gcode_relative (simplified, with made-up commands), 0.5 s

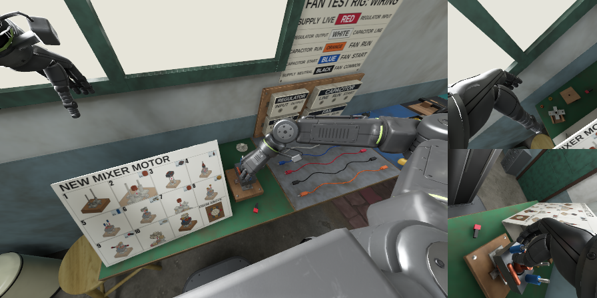R 368 -200 928, 18 2 -98, -32 95 -4, 22, tips 12 22 105, 20 57 106, 5 56 105, -8 34 53, -18 33 47. L 499 177 1219, 0 0 -100, -100 0 0, 81, tips 13 10 103, 18 -89 104, 3 -90 105, -11 -90 102, -24 -88 86. Base. Camera 128 -25 1390, 63 -20 -75, -31 -95 0

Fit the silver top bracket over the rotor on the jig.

T1 G91 G1 X0.2 Y-0.3 Z43.6
T1 M100 (ring) 0.1 0.1 1.0
T1 M100 (little) -0.1 -0.3 1.4
